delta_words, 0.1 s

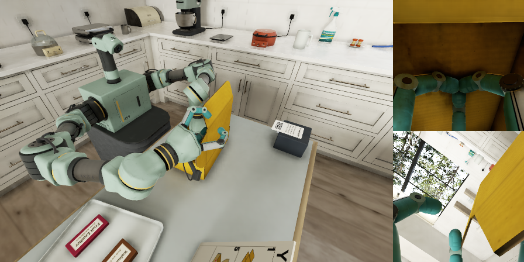R 45 303 388, 71 -2 70, -70 6 71, 48, tips 0 -32 133, 26 22 133, -28 11 132. L 29 541 540, 14 98 -15, 99 -13 5, 0, tips 0 8 130, 6 -4 130, -7 -3 132. Base. Camera 555, 0 64 76, 100 1 0

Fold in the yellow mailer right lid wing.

R left 3 down 2 away 4 tipnear 6 ccw 1 tipright 10 close 2t500500501i501493500m502505501 L down 12 near 1 tipaway 0 open 1t500500502i499496501m501502499 B500500500
